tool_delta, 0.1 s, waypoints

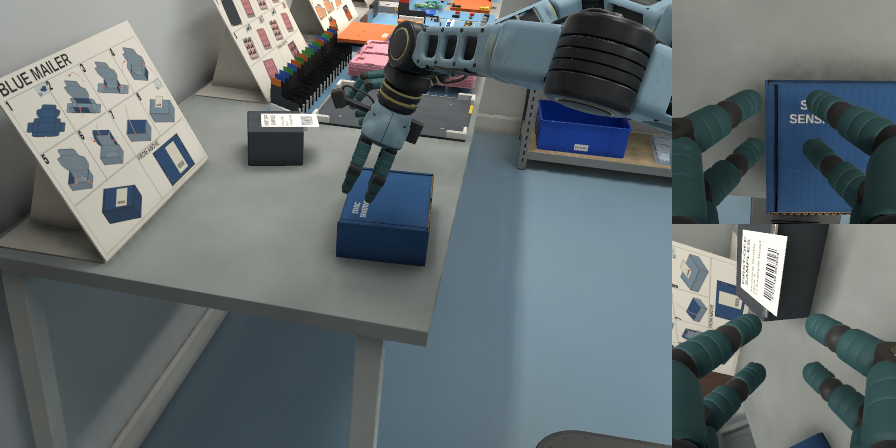R 65 480 1396, -86 50 -8, 47 86 20, 26, tips 19 -21 131, 19 21 131, -19 21 131, -19 -21 131. L 58 467 1013, -31 95 5, 15 0 99, 27, tips 19 21 131, 19 -22 131, -19 -21 131, -19 21 131. Base. Camera 592, 2 47 88, 100 -4 0

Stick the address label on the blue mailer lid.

R533497522511501516499t499501500i500500500m500501500r500500500 L499499501500499500501t500500500i500500500m500500500r500500500 B500500500
